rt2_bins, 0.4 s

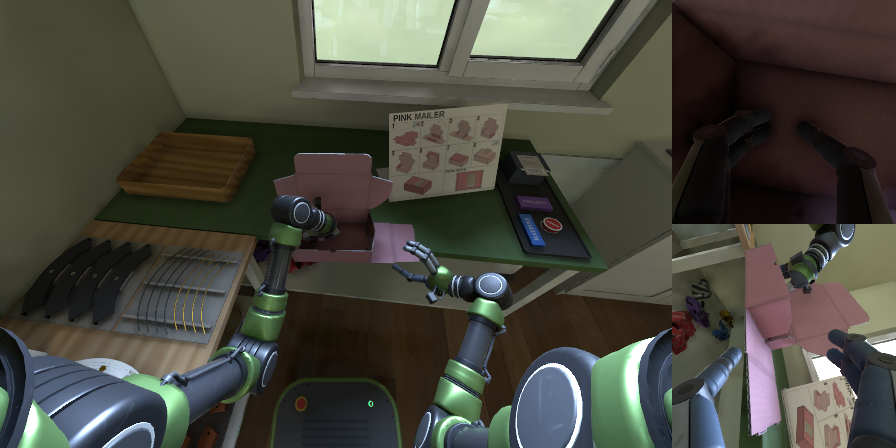R 478 -198 45, 57 81 8, 5 -14 99, 95, tips 0 -57 146, 12 56 147, -12 55 147. L 573 51 22, 33 7 -94, 5 -100 -6, 28, tips 0 23 145, 12 -23 147, -12 -23 146. Base. Head 0 52. Camera 105 -1 687, 61 0 -79, 0 -100 0

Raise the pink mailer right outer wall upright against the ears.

0 128 128 128 128 128 128 62 128 128 128 128 128 128 128 128 128 128 128 128 128 128 128 189 128 129 129 128 128 128 128 128 128 128 128 128 128 128
